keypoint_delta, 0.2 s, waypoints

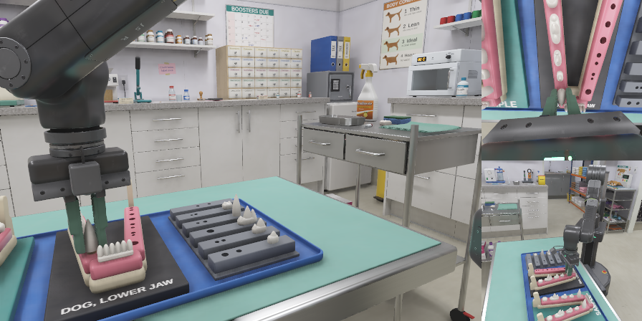R -209 192 404, 0 100 0, 83 0 55, 16. Base. Camera 269, 0 21 98, 100 2 0

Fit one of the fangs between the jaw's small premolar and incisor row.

R499504500514500509487500491 B500500500
